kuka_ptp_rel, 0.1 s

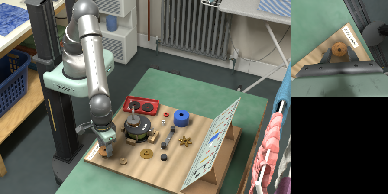R joints 40 37 -11 92 9 51 -113, 419 -415 58, 0 0 -100, -86 52 0, 51. Torso joints 528. Camera 992 -1269 1190, -32 69 -65, 91 42 -1

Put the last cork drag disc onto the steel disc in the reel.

PTP_REL {A1 -0.86, A2 -1.96, A3 -0.09, A4 0.21, A5 -0.51, A6 1.72, A7 1.06}
GRIP(47.4)
